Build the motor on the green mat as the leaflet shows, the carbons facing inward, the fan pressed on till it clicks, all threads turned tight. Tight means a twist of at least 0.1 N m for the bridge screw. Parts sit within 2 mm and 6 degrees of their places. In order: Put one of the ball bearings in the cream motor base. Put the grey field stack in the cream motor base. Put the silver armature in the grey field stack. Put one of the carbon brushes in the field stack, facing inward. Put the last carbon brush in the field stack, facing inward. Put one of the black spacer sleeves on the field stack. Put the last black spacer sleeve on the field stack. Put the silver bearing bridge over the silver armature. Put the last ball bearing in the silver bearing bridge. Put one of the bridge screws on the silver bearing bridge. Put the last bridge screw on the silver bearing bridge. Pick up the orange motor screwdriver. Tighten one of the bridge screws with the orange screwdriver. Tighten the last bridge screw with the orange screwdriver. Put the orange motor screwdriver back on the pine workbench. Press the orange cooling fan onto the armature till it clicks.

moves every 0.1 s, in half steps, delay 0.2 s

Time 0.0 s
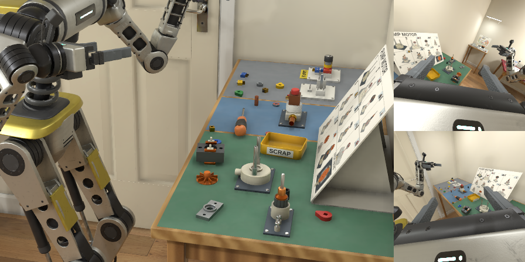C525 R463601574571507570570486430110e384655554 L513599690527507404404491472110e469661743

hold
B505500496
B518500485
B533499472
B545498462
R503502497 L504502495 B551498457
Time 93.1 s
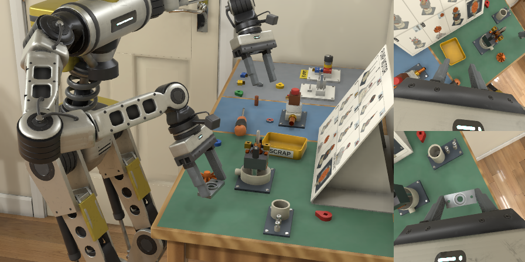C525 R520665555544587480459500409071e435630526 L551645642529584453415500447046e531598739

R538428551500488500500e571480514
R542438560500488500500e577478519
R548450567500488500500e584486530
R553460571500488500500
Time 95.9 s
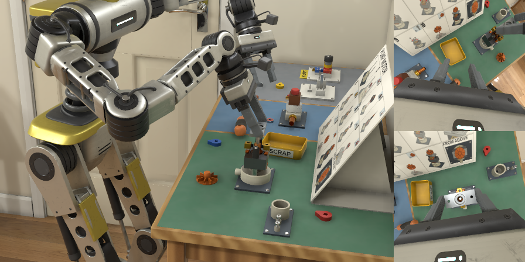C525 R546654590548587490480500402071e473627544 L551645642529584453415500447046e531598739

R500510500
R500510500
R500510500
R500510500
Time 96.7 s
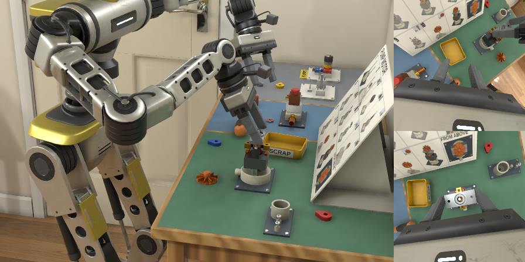C525 R546659590547587490480500402071e472629544 L551645642529584453415500447046e531598739

R500510500
R500510500
R500508500
hold
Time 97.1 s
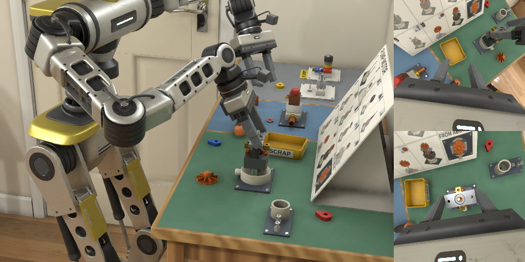C525 R546661590547588490480500402071e471630544 L551645642529584453415500447046e531598739

hold
R500500500500500500510
R500500500500500500509
hold
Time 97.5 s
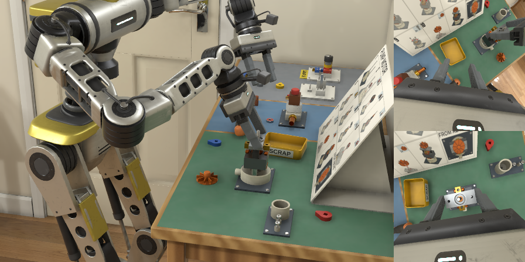C525 R546661590548587490480500402071e471631544 L551645642529584453415500447046e531598739

R500498500
R500494500
R500488500
R500482500
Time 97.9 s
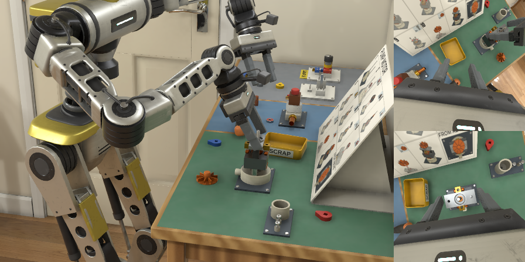C525 R545661590548587490480500402080e471630544 L551645642529584453415500447046e531598739

R500478500500500500522
R500476500
R500476500
R502482501
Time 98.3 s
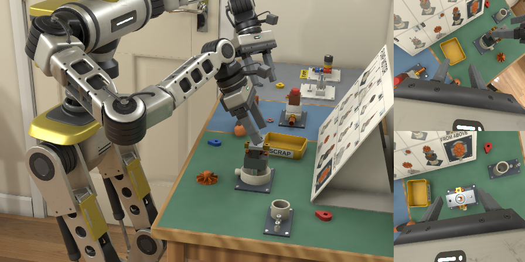C525 R545656590548587490480500402102e472628544 L551645642529584453415500447046e531598739

R500488500
R500494500
hold
hold
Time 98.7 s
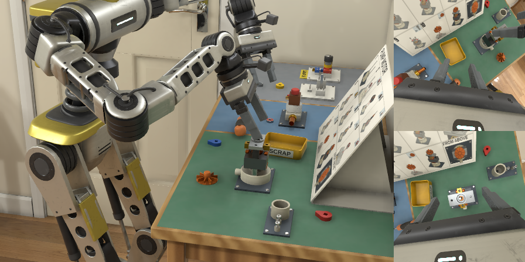C525 R546653590548587490480500402102e473627544 L551645642529584453415500447046e531598739

R492498488500502500500 L505500517501492498506
R480496474 L509504533503484500511
R465494454501502498500 L513508547502476501500
R455492438500504497500 L519512559502470501505
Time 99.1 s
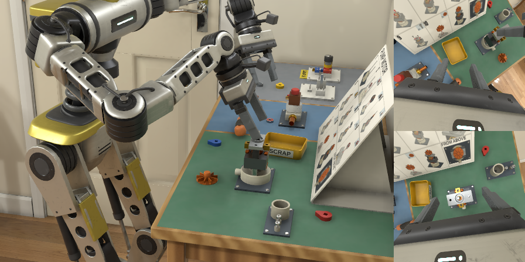C525 R543653587547587490479500402102e471627542 L552645645532584456419501442057e529598742

R445490428 L518516564502468501500
R442490422498504499500 L518520564503468503505
R442490419 L518524561503466503500
R442490419500504500500 L516530559503466503500
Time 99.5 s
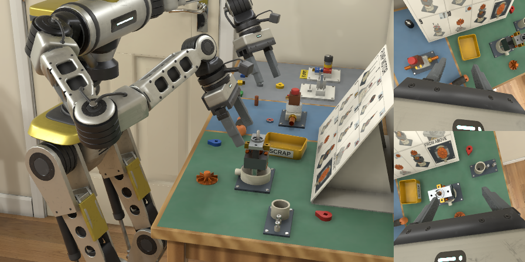C525 R530651569549586488476500403102e455626531 L557649661541585467437500422067e523601749

R440490421501504498500 L516536557502468501500
R440490421500504497500 L514540553500468503500
R440490421498504499500 L512546546502466504500
R442490419498504499500 L510552539503466503500
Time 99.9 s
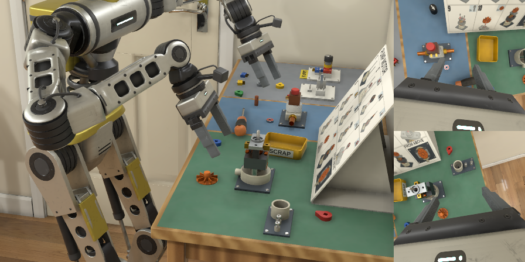C525 R519649554550586487474500403102e433621523 L560656671546586477456500410067e517603754

R442490419498504499500 L509558528502470501500
R442488422498504499500 L505558517500476503500e514508489
R449490433501504498500 L501548508500486503500e514502489
R460492444501504498500 L500532503500494500500
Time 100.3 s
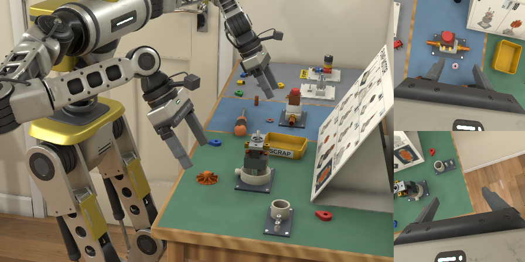C525 R505646536551585484471500404102e410612522 L562669678548587489477500403067e519605753

R473496460498504499500 L500518500
R482496475498504499500 L500510500
R490498487
R495500493498502499500
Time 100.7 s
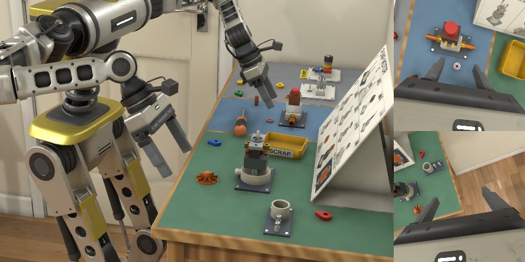C525 R499645527551584483468500405102e399605525 L562673678548587490480500402067e520606751

hold
hold
hold
L503512500500500500466
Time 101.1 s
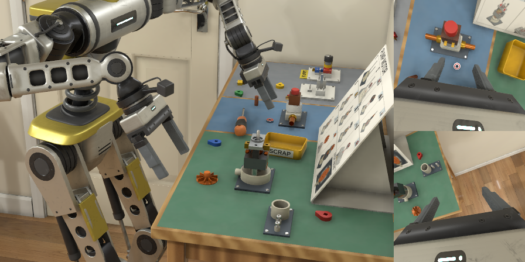C525 R498645526552584482468500405102e398604525 L562674678548587490480500402067e520606751

L504526501
L503540500
L500546500
L500542500
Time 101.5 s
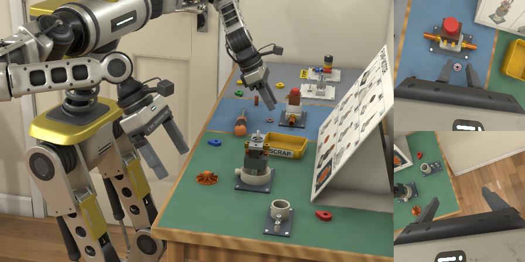C525 R498645526552584482468500405102e399604525 L562680678548587490480500402033e521607750

L500532500
L500518500
L500508500
hold
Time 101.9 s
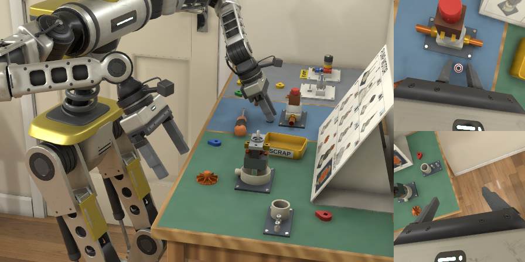C525 R498645526552584482468500405102e399604525 L563686678548587490480500402033e523610749

hold
hold
L500500500500500500467
hold
hold
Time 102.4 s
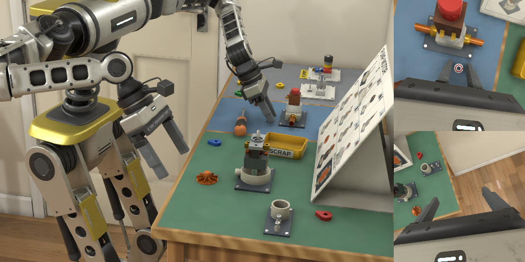C525 R498645526552584482468500405102e399604525 L563686678548587490480500402024e523610749

hold
L500492500
L500476500
L500458500
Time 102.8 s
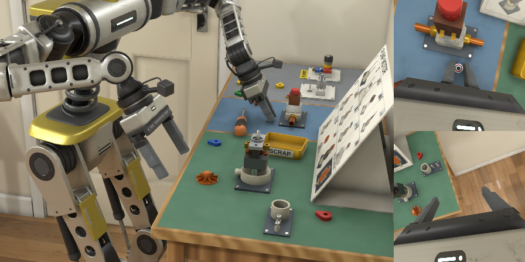C525 R498645526552584482468500405102e399604525 L563685678548587490480500402020e523610749

L500446500
L500434497500502500500
L499424492500504500500
L496420479500506500500
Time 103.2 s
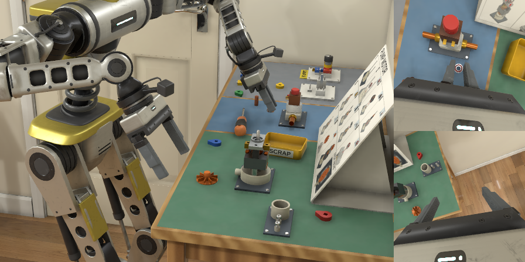C525 R498645526552584482468500405102e399604525 L563674678548587490479500402020e520607751

Re500498500 L493418461502510501500e518474484
R501500498 L489422440502514501500
L486434425500516500500
L484446415500516500500
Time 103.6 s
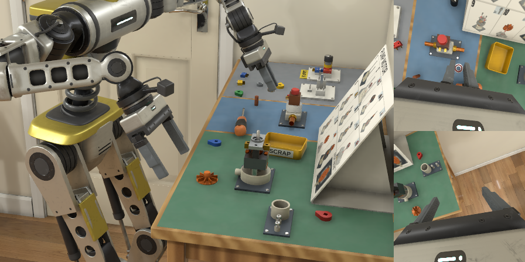C525 R498645526552584482468500405102e399604525 L561656670547587487472500404020e524602748

L483456409500514500500
L481464405500514500500e550472422
L481470402498516499500e544474414
L482476401500516500500e539478411
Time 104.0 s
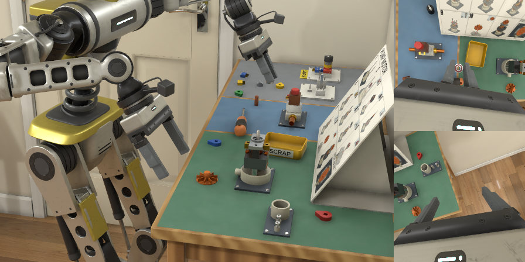C525 R498645526552584482467500405102e399604525 L556645647545587481460501409020e535596732

L481482400500514500500e533482408
L481486400498514499500e524486406
L479490398497516500500e517492409
L479492398499516502500e512492409
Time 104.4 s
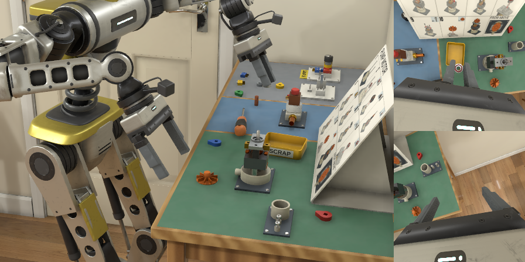C525 R498645526552584482467500405102e399604525 L553641628543587477451501413020e543592711

L481498400500516500500e504492406
L481504400498516499500
L481512400498514499500
L482522411500514500500
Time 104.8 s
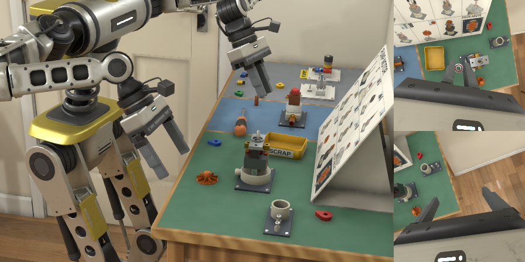C525 R498645526552584482467500405102e399604525 L548641602539588471440500420020e544591691

L487532430500512500500
L493538458498508499500
L498534483498504499500
L500522497
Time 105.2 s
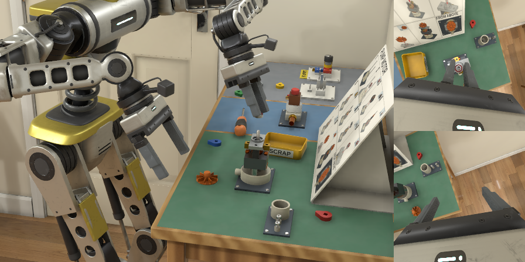C525 R498645526552584482468500405102e399604525 L545647589537588469434501425020e542595676

L502512501
hold
hold
hold
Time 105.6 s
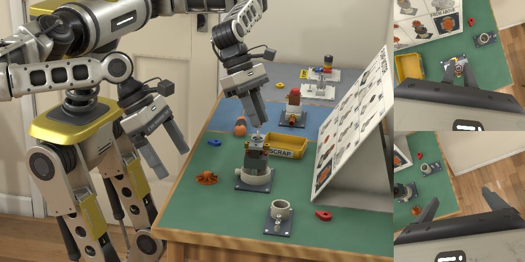C525 R498645526552584482468500405102e399604525 L545651589537587468434501425020e542597676

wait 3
L500502500
L501504498499500502500
L501508498
L502508501
L502510501
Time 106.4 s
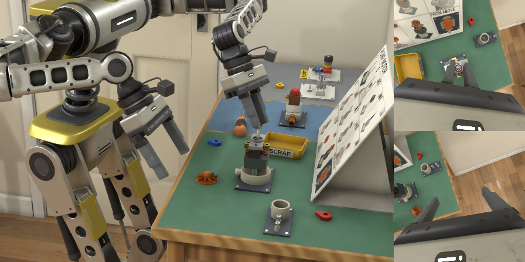C525 R498645526552584482468500405102e399604525 L545651589536587468434500425020e542597676

L500510500
L500510500
L500510500
L500510500
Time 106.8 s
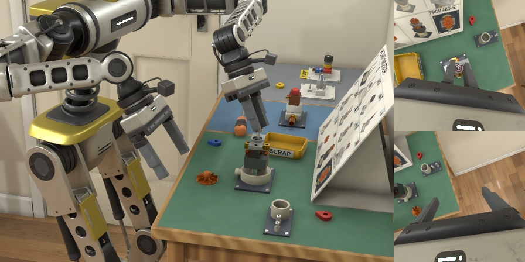C525 R498645526552584482468500405102e399604525 L545654589536587468434500425020e542599676

L498510499
L498510499
L500510500
L500510500
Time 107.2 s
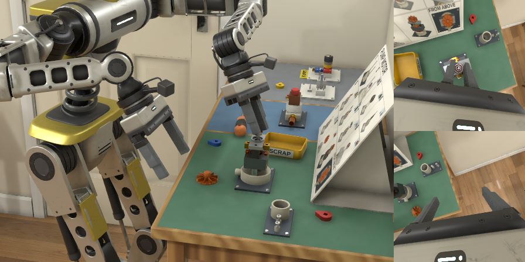C525 R498645526552584482468500405102e399604525 L545656589536587468434500425020e542600676

L500510500
L500510500
L500510500
L500508500
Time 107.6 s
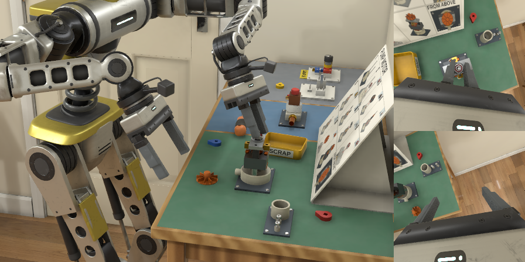C525 R498645526552584482468500405102e399604525 L545658589536587468434500425020e542601676

hold
hold
L500500500500500500510
hold
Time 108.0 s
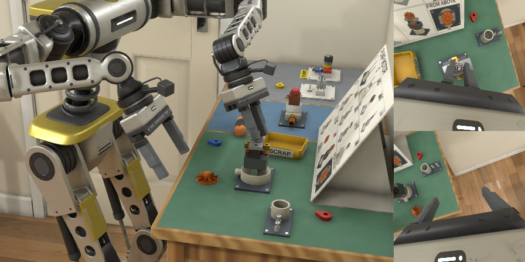C525 R498645526552584482468500405102e399604525 L545659589536587468434500425020e542601676

hold
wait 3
L500496500
L500492500
L500486500
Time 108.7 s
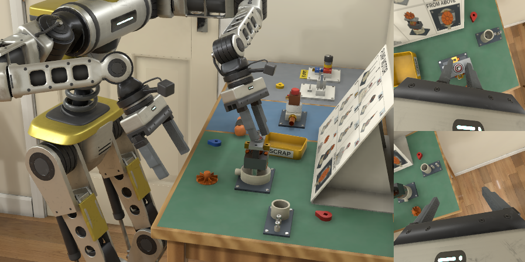C525 R498645526552584482468500405102e399604525 L545659589536587468434500425030e542601676

L500480500
L500476500500500500522
L500476500
L500478500
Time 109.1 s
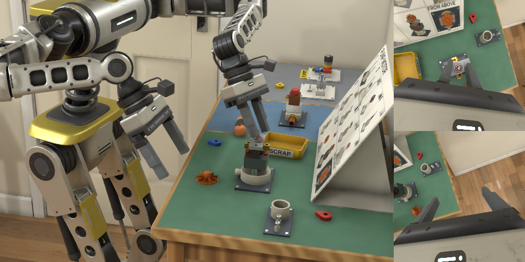C525 R498645526552584482468500405102e399604525 L545655589536587468434500425030e542599676

L502484501
L502492501
L500496500
hold
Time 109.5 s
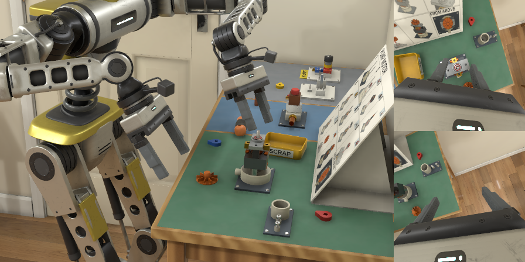C525 R498645526552584482468500405102e399604525 L545651589536587468434500425052e542598677

hold
hold
R513500503500494500484 L503500515
R532502505500486500468 L508498535
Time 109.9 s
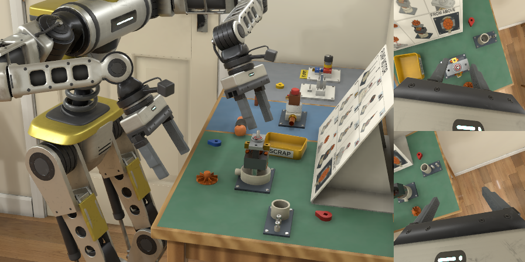C525 R498645526552584482468500405101e399604525 L545651589536587468433500425052e542598677

R555502508501476498500 L514494563498500499500e511488563
R571504511501470498484 L519492585
R578506512498468499500 L522492597498500499500
R581510511498468499483e575536494 L522494603
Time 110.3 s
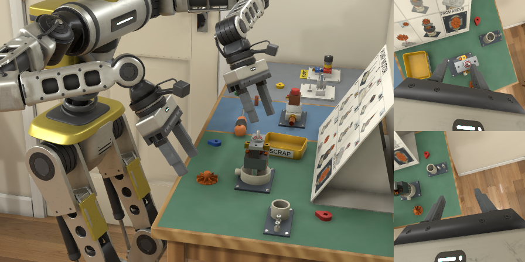C525 R511646528555584493487500401054e409611522 L549650604537587467434500425052e545596690

R581512511500468497500 L524492604500500497500
R580514513500468497496 L524490604500500497500
R577518513501468498500 L524490604e469500611
R575522512500468500500 L522492606498500499500e456498611
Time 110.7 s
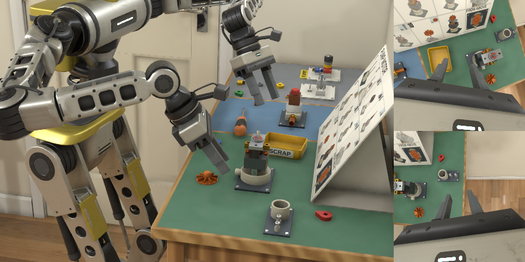C525 R529649531555583507512501401033e426619522 L554647628538586466433500425052e542597715

R574528511498466499500 L522492606
R569536510500466497500 L522492603
R562546509500468497500 L523492593500500497500
R552556509500470497500 L518494579
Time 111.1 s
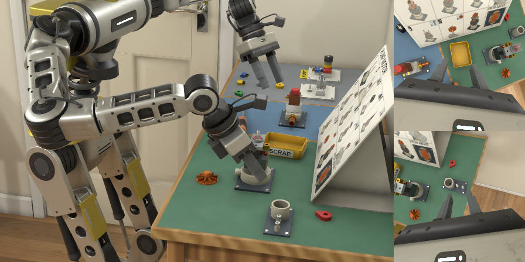C525 R544654533553583520534501406033e444623526 L558646648539585465433500425052e531598739

R535560505500474497500 L512496558
R517560504500478500500 L508496538498500499500
R507548501500486500500 L505498519
R502532501 L504500508
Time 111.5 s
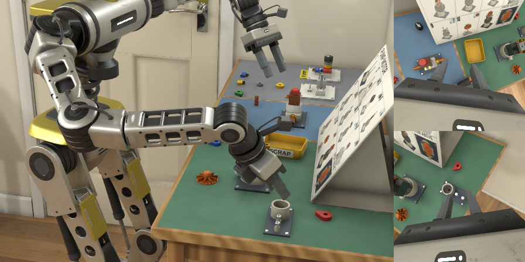C525 R552667534548582531553501415033e455628532 L561644662540584464433500426052e520600751

R500516500
R500508497
hold
R500500500
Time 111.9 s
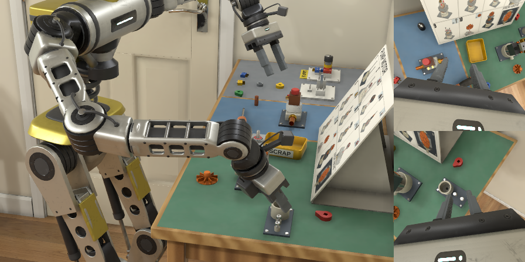C525 R552672534548582532555501416033e456629533 L562644663540584464433500426052e519600752

hold
hold
R500510500498500499488
R500522500 L499500502
R500532500
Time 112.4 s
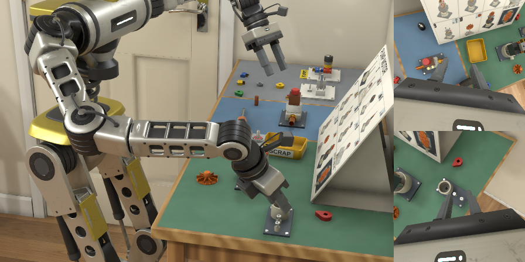C525 R552673535548582531555500416021e455630533 L562645663541584464433500426052e520600752

R502536501 L500500500
R502534501
R500528500
R500516500
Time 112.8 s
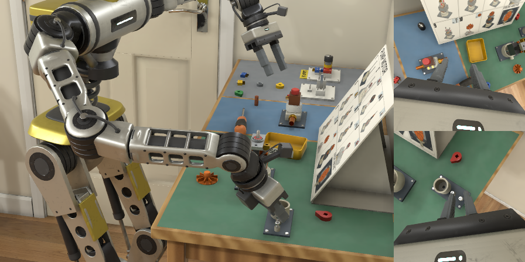C525 R552680535548582531555500416021e456632534 L562644663541584464433500426052e519600752

R500506500
hold
hold
hold
R500500500500500500479
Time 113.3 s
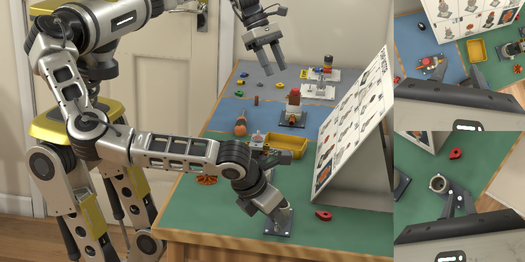C525 R552682535548582531555500416021e456633535 L562645663541584464433500426052e519600752

hold
hold
hold
R500492500
R500478500
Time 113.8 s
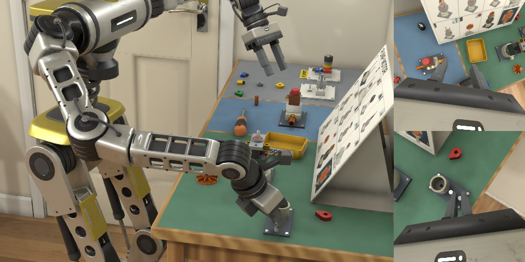C525 R552682535548582531555500416009e456633535 L562645663540584464433500426052e519600752

R500460500
R499446502
R498432509500496500500
R495416522500492500500
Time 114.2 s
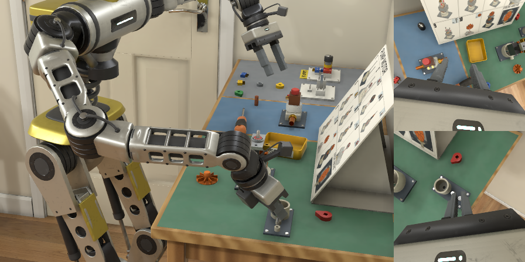C525 R552672535548582531555500417009e455630533 L562645663540584464433500426052e519600752

R493414541500490500500
R491422559500488500500
R486436574502488501500
R483450584502488501500
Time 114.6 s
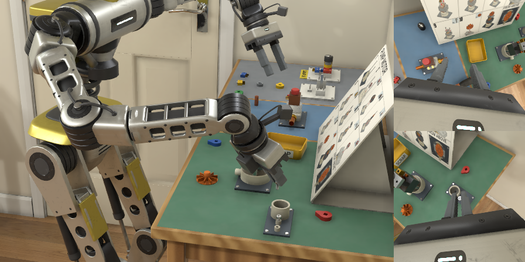C525 R550654545546582535562499421009e455624530 L562645663540584464433500426052e519600752

R483464591500486500500
R483472597500486500500
R482482599502488501500
R482494599502488501500
